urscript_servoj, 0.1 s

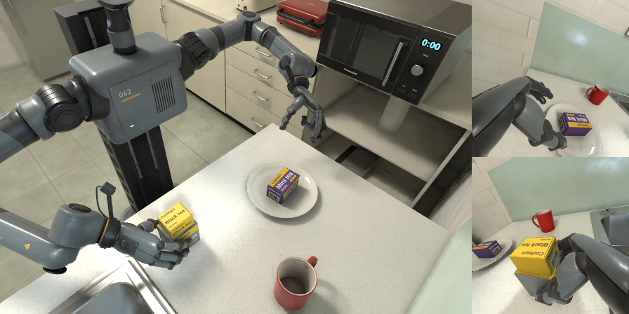R joints -8 83 -6 118 -65 28 -160, 483 -180 45, 0 78 -63, 100 0 1, 60, tips 16 5 124, 27 82 125, 6 82 125, -16 82 121. L joints -32 87 28 118 -65 28 -142, 500 251 128, 23 -79 -57, -96 -28 0, 76, tips 16 -1 124, 28 -93 125, 6 -93 125, -13 -41 67. Torso joints 581. Camera 832 -328 682, -50 49 -72, 69 72 1
servoj([-0.1389, 1.4411, -0.0966, 2.0565, -1.1351, 0.4952, -2.7994]) # right
rq_move(94) # right
set_thumb([0.016, 0.005, 0.124]) # right
set_index([0.027, 0.082, 0.125]) # right
set_middle([0.006, 0.082, 0.125]) # right
set_ring([-0.016, 0.082, 0.121]) # right
servoj([-0.5575, 1.5163, 0.4807, 2.0657, -1.1424, 0.4903, -2.4864]) # left
rq_move(53) # left
set_thumb([0.016, -0.001, 0.124]) # left
set_index([0.028, -0.093, 0.125]) # left
set_middle([0.006, -0.093, 0.125]) # left
set_ring([-0.013, -0.041, 0.067]) # left
set_torso([0.581])

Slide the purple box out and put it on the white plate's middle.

servoj([-0.1385, 1.4410, -0.0976, 2.0564, -1.1359, 0.4944, -2.7987]) # right
rq_move(79) # right
set_thumb([0.016, 0.002, 0.124]) # right
set_index([0.027, 0.086, 0.125]) # right
set_middle([0.006, 0.086, 0.125]) # right
set_ring([-0.016, 0.086, 0.121]) # right
set_ring([-0.013, -0.041, 0.066]) # left
